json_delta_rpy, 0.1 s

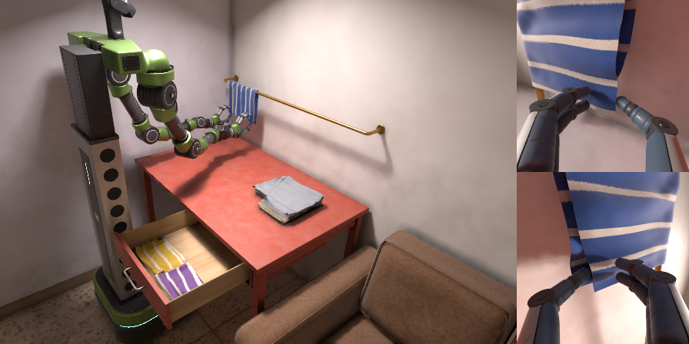R 787 42 1014, 88 -2 47, -47 1 88, 36, tips 0 -27 145, 12 26 147, -12 26 147. L 793 258 1000, 90 -2 43, 43 -1 -90, 36, tips 0 27 145, 12 -26 147, -12 -26 147. Base. Camera -534 -1519 1747, 59 65 -47, 76 -65 4

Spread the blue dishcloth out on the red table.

{"right": {"position": {"x": -0.5, "y": -0.3, "z": 2.2}, "grip": 0.29}, "left": {"position": {"x": -1.0, "y": 0.0, "z": 2.2}}}
